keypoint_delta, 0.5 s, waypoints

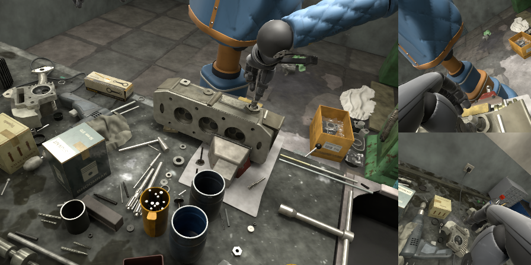R -236 280 800, 0 100 0, -87 0 -49, 96, tips 17 -13 122, 29 106 124, 6 107 125, -18 107 121. L 198 430 651, 1 100 0, -6 0 -100, 24, tips 17 -26 124, 25 -67 124, 6 -67 125, -13 -40 66. Camera 647, 6 68 73, 100 -9 0

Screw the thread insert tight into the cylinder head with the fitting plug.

R500500500 L502500500543499518457500483t500500500i500499500m500501500r500500500
